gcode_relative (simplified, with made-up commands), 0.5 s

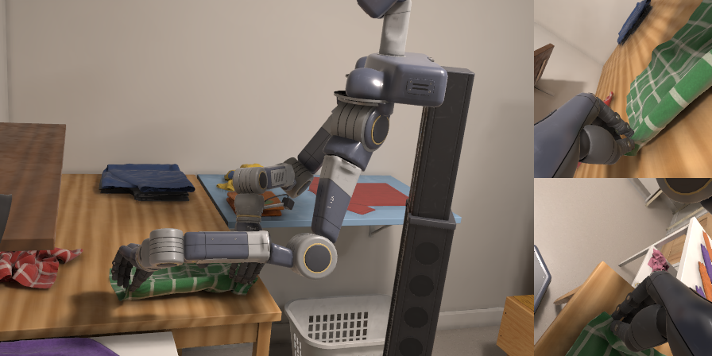R 300 204 868, 19 -14 -97, -45 87 -21, 0, tips 16 36 123, 21 47 124, 3 46 125, -12 46 122, -28 49 110. L 542 329 869, 38 -12 -91, -47 83 -31, 0, tips 17 -41 125, 23 -55 127, 3 -49 124, -12 -47 122, -28 -49 109. Base. Camera 66 1504 1493, 15 -95 -27, -98 -18 9

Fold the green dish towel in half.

T1 G91 G1 X-16.8 Y31.9 Z-18.2
T2 G91 G1 X-16.2 Y31.3 Z-18.8
